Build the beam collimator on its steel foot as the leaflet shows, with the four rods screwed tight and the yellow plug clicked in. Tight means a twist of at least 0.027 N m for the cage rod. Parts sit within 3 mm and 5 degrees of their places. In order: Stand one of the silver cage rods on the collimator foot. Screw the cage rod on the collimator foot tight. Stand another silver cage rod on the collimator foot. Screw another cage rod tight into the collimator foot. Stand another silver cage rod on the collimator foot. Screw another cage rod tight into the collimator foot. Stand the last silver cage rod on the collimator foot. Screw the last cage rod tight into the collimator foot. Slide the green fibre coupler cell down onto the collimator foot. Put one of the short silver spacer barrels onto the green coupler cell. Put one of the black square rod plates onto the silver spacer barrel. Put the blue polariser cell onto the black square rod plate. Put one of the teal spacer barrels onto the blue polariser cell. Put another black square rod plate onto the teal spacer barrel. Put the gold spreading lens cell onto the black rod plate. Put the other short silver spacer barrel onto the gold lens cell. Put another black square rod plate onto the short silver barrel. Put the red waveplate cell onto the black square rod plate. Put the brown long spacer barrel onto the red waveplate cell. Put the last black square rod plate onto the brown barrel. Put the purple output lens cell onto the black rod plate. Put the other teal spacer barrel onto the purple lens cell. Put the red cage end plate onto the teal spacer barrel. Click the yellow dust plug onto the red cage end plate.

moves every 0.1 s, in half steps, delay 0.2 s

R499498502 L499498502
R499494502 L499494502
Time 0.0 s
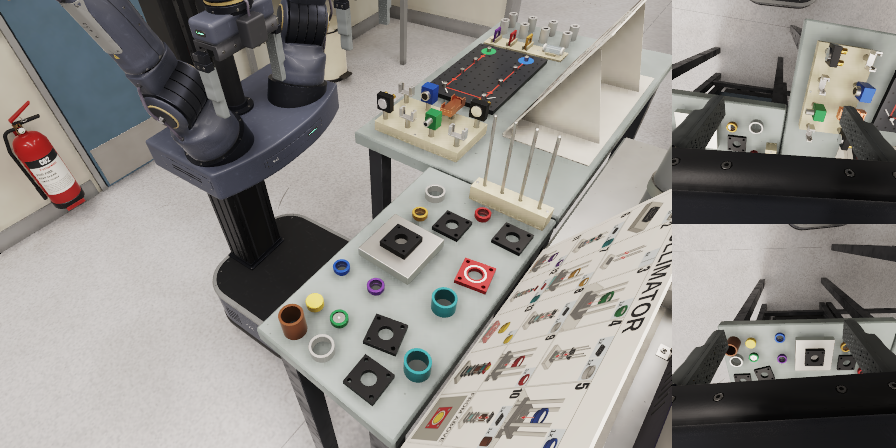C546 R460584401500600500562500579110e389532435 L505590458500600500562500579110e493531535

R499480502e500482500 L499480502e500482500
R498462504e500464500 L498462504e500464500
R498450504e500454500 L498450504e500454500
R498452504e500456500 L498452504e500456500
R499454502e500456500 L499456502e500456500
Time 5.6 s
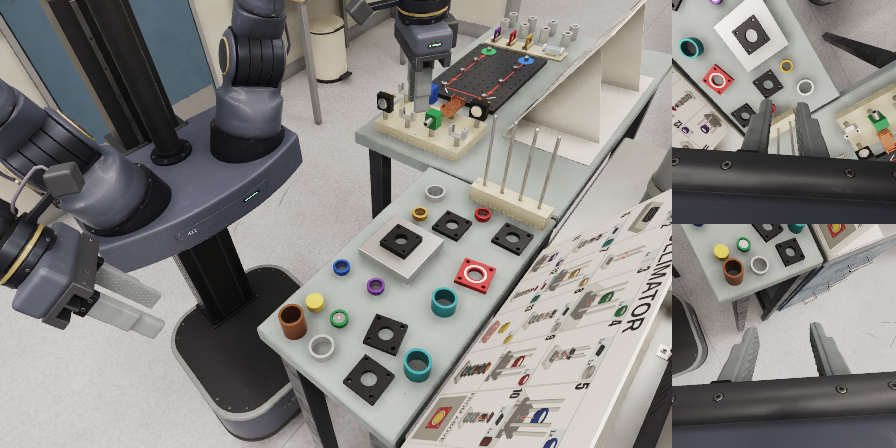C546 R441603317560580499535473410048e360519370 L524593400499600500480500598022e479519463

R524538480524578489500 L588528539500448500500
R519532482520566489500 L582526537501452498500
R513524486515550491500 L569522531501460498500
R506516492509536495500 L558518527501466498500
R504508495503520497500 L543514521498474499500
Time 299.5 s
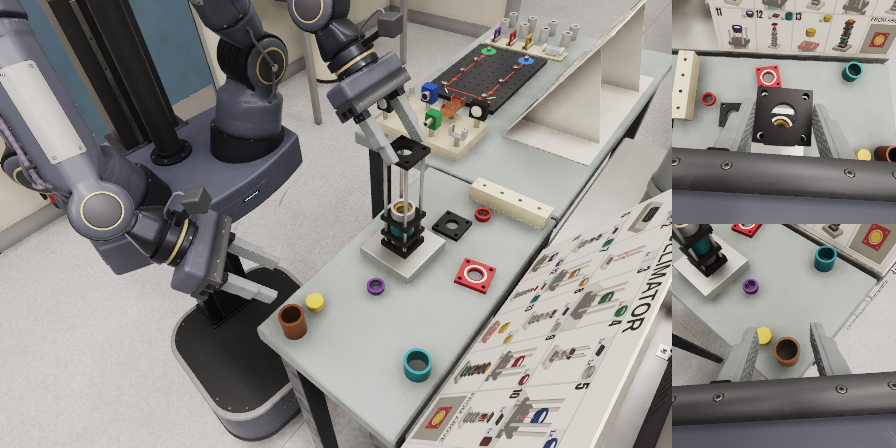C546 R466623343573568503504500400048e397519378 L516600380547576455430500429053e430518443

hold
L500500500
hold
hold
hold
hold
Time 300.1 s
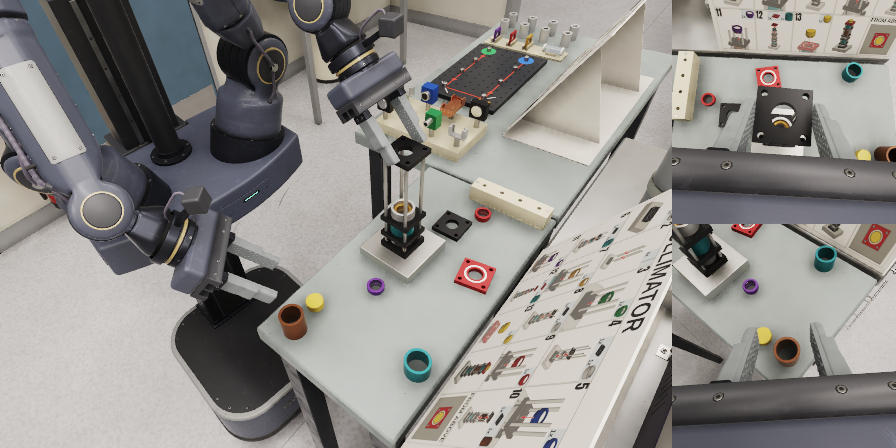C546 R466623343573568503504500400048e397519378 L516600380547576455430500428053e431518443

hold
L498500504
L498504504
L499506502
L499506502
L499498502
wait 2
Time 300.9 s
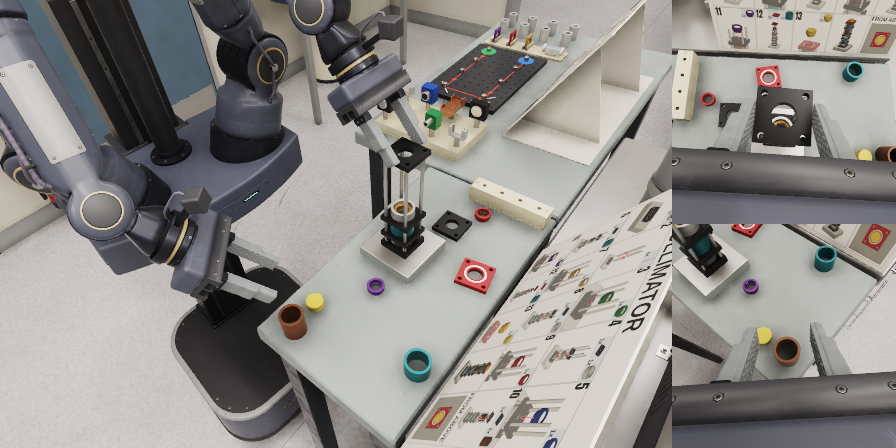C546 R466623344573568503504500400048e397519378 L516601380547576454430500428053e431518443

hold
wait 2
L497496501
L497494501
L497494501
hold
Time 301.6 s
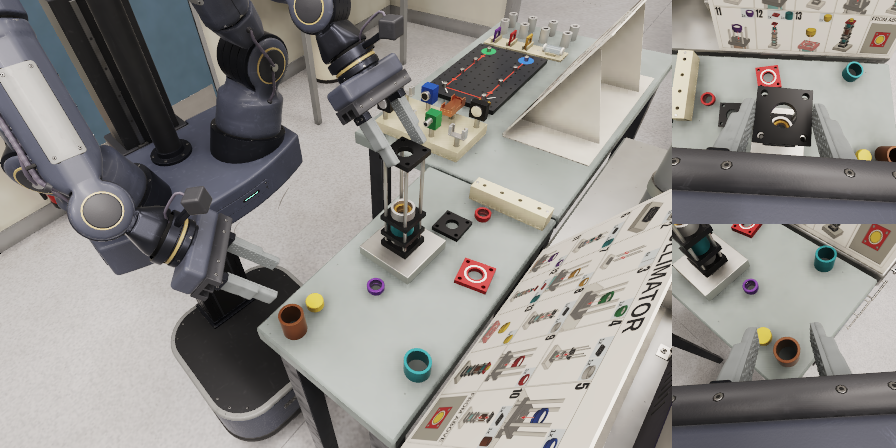C546 R466623343573568503504500400048e397519378 L516601380546576455430500429053e431518443

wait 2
L498500504
hold
L497500503
L497504503
L499506502
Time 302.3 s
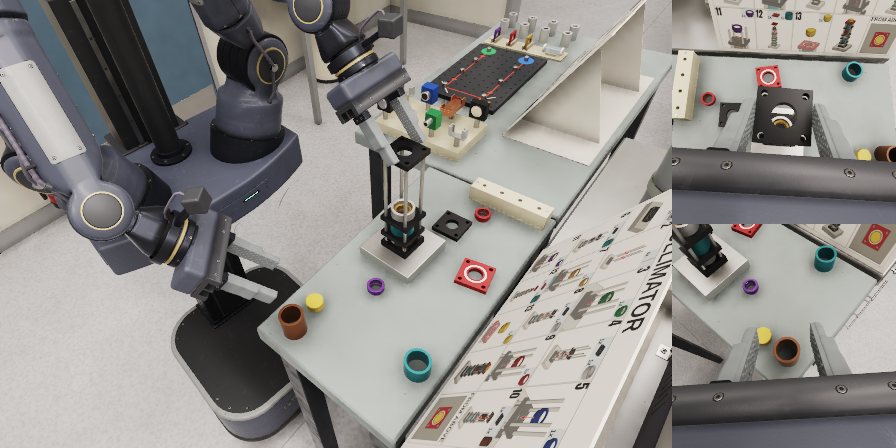C546 R466623343573568503504500400048e397519378 L516600380547576455430500429053e431518443

L499506502
L499506502
L497508503
hold
L499502502
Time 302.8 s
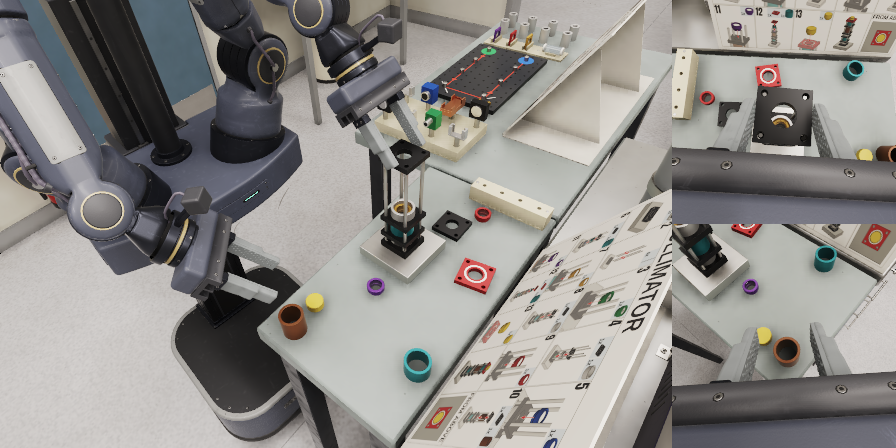C546 R466623343573568503504500400048e397519378 L516602380547576455430500428053e432518443

hold
hold
hold
L499510502
L499526502
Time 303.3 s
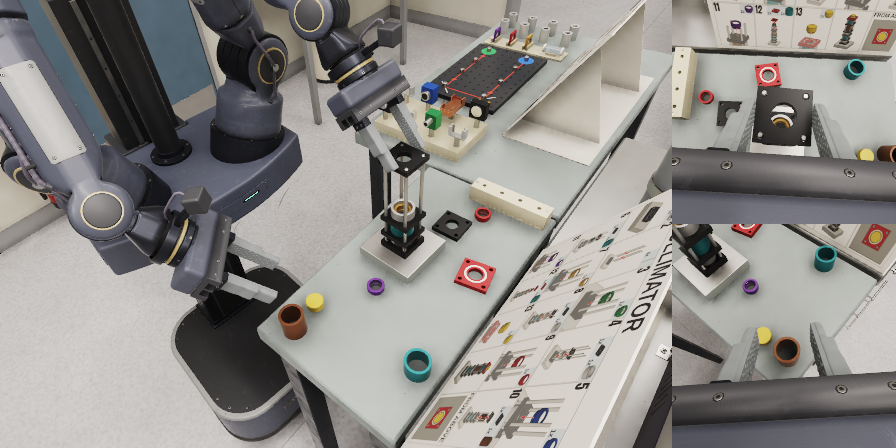C546 R466623343573568503504500400048e397519378 L516603380547576455430500428053e432518443

L499542502
L498554504
L498558504
L499554502
L497546501
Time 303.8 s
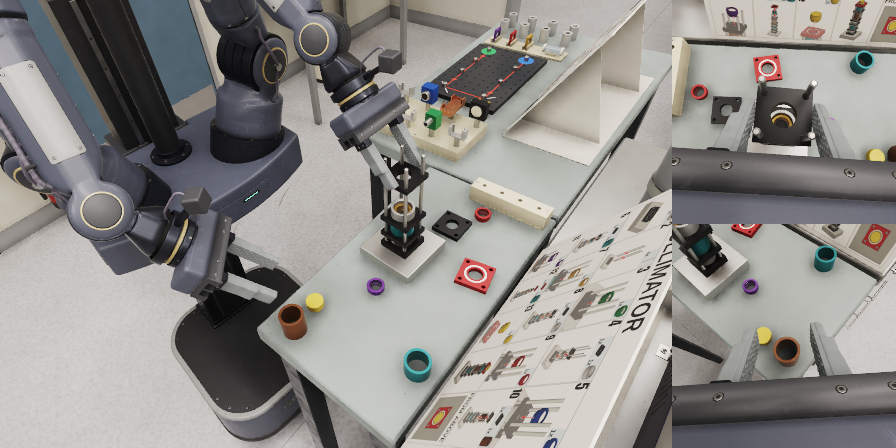C546 R466623343573568503504500400048e397519378 L516612380547576455430500428053e440517442

L497538503
L497530503
L499522502
L499514502
L497508501
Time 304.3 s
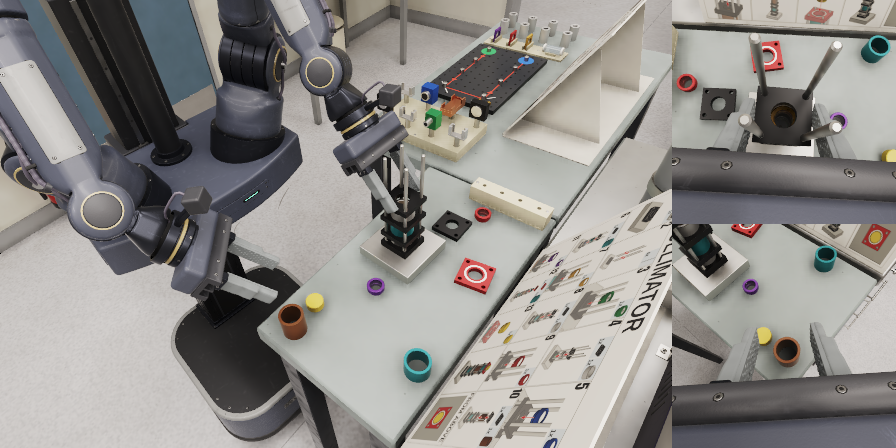C546 R466623344573568503504500400048e397519378 L516625380547576455430500428053e458517442

hold
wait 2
L499500502500500500514
L499500502500500500509
hold
hold
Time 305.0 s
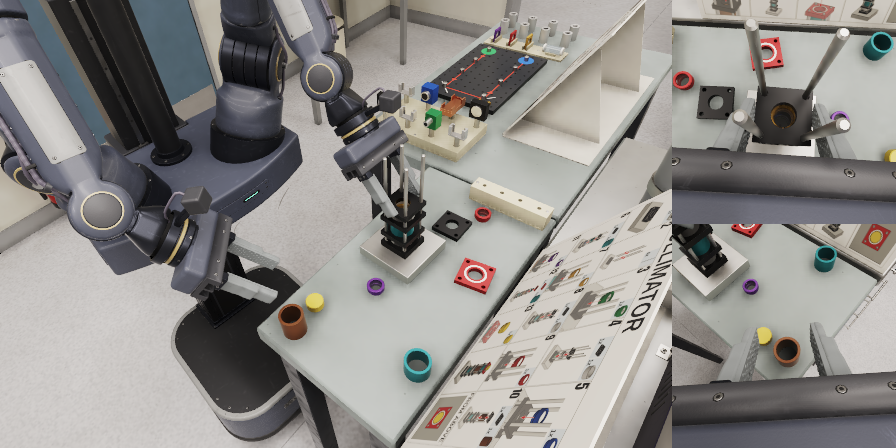C546 R466623344573568503504500400048e397519378 L516626380547576455430500428053e462517442

hold
hold
hold
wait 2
Le512500507
Le522500516
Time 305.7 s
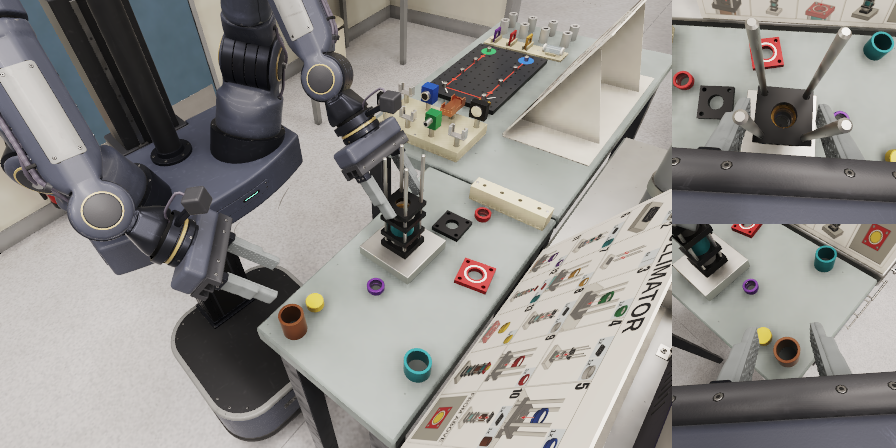C546 R466623344573568503504500400048e397519378 L516627380547576455430500428062e462517442

Le527500518
Le527502518
L495498507
L486496513e510498524
L473492523e502494531
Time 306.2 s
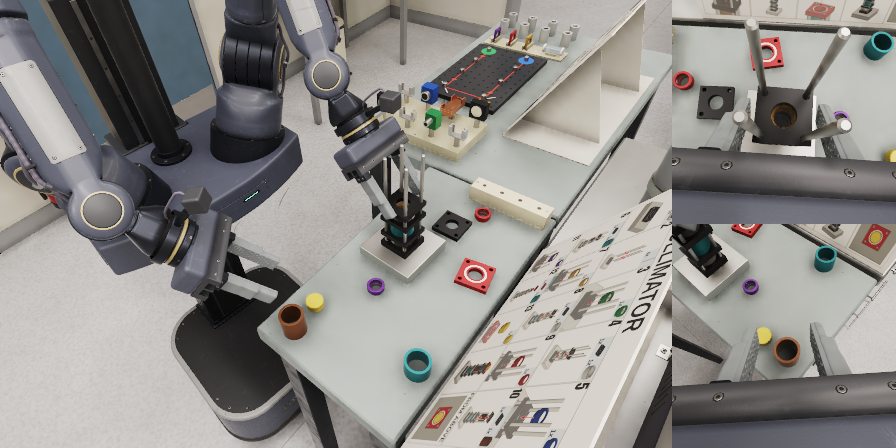C546 R466623344573568503504500400048e397519378 L516627380547576455430500428062e467517446

L464490535e493492543
L456480542e483490560
L456460542498500499500e485492591
L463440536e501500616
L478420521e518514623
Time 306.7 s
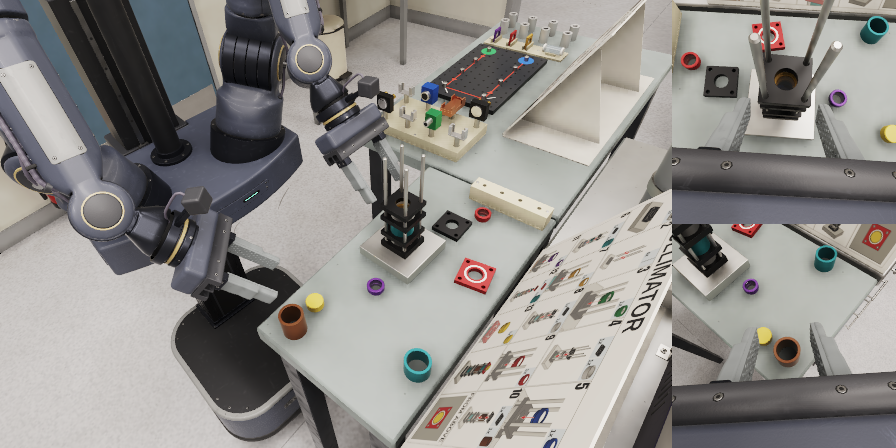C546 R466623344573568503504500400048e397519378 L509624387547576455430500428062e467516457

L492406508e524526612
L500398500e526530593
L513404501500496500500e521526568
L551438508497486497500
L589472511496476494500
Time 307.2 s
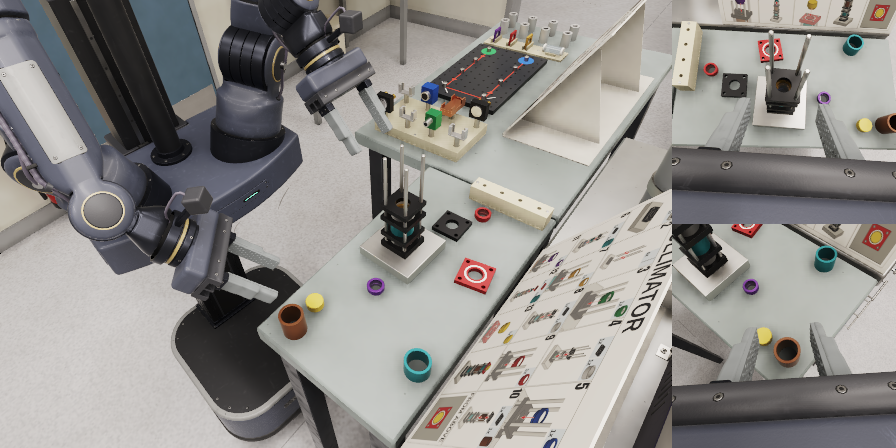C546 R467623344573568503504500400048e397519378 L504600392547576454430500428062e471520487

L609490514495470491500
L610494516494470489475
L610496518494472489500
L611496519496470490500
L610496518496470490500
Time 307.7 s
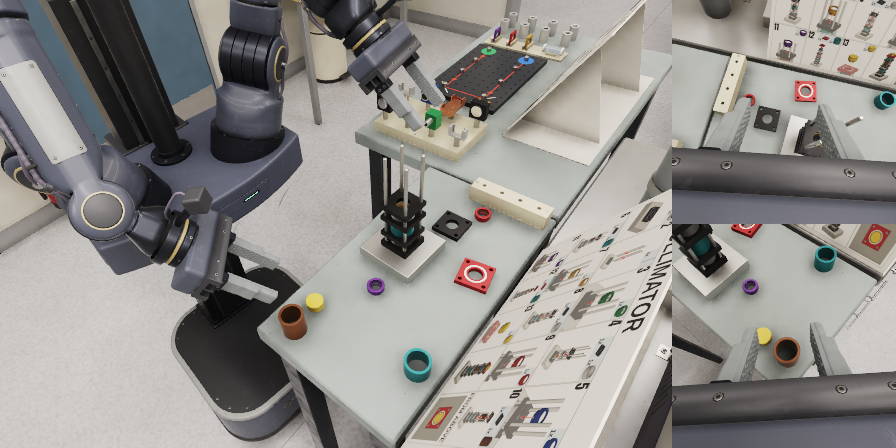C546 R467623343573568503504500400048e397519378 L526594394559572462446500416062e470519484

L604504516496472490500
L573536511497480492500e496496401
L540566508498488495500e495502389
L516580504e498510393
L503590503e520518413
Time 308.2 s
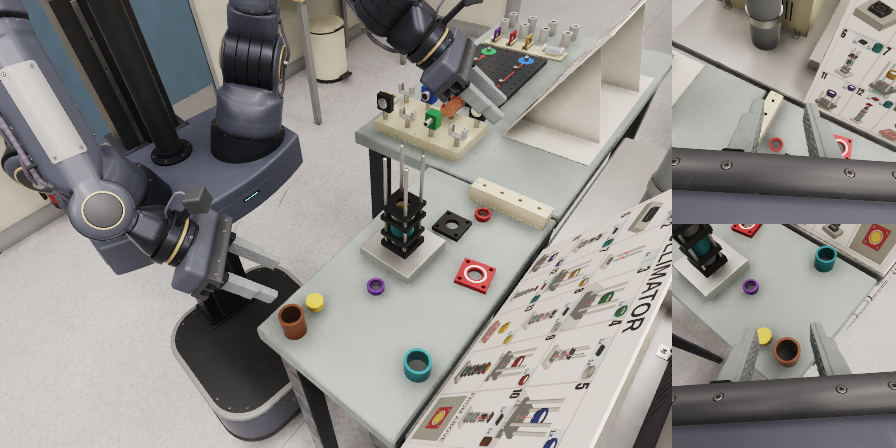C546 R467623344573568503504499400048e397519378 L554599398572565476469500405037e469516462

L497596503e549526445
L497602503e574534459
L496598500
L496588498
L496576500
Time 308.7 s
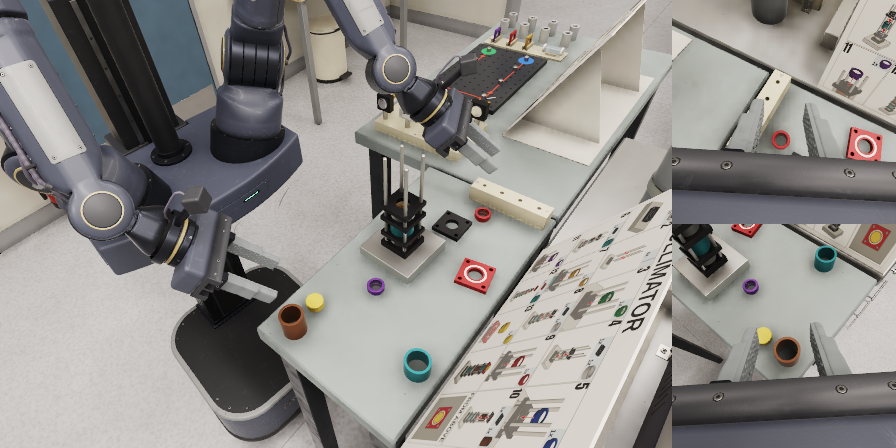C546 R466623344573568503504499400048e397519378 L556625399573564477470500405037e477521442

L497558501e553538483
L497538501e543528496
L499524502e530520502
L497512501e517512501
L497504501
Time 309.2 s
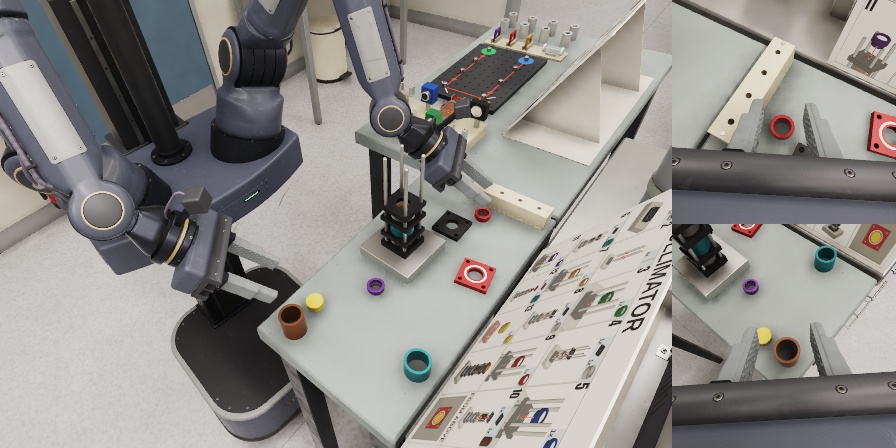C546 R467623344573568503504500400048e397519378 L555642399573564477470500405037e493531436

hold
hold
L500512500e514512502
L500526500e528522501
L499534502e533528494
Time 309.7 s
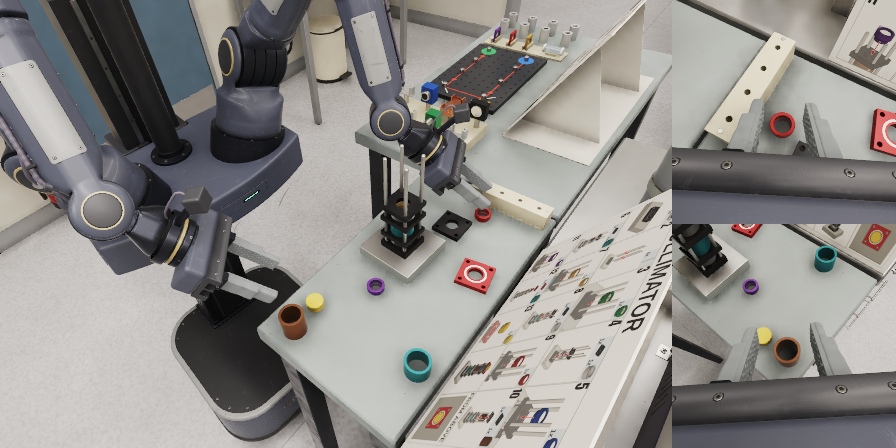C546 R466623344573568503504500400048e397519378 L555643398573564477470500405037e495533436

L497534501e533528494
L497528501e529526497
L497522501e523522501
L498516499e515516500
L498508499e510510498
